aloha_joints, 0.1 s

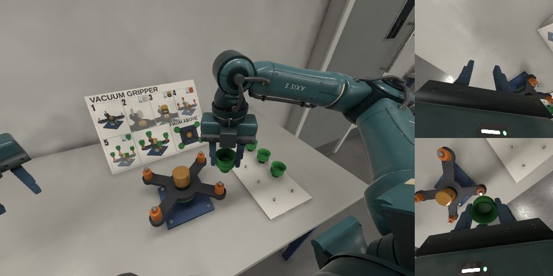R joints 96 54 -78 125 -77 102 104, 349 -196 209, -1 -1 -100, -51 -86 1, 48. L joints 100 52 -88 106 -81 98 -96, 440 233 203, 0 0 -100, 50 -87 0, 44. Torso joints 352. Base. Camera 109 -36 494, 73 -33 -60, -42 -91 0
[1.753, 0.914, -1.534, 1.852, -1.414, 1.715, -1.669, 0.40, 1.679, 0.945, -1.363, 2.188, -1.339, 1.782, 1.808, 0.44, 0.352, 0.000, 0.000, 0.000]

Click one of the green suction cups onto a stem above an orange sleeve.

[1.753, 0.914, -1.534, 1.851, -1.413, 1.715, -1.670, 0.40, 1.667, 0.915, -1.374, 2.181, -1.357, 1.764, 1.828, 0.34, 0.352, 0.000, 0.000, 0.000]
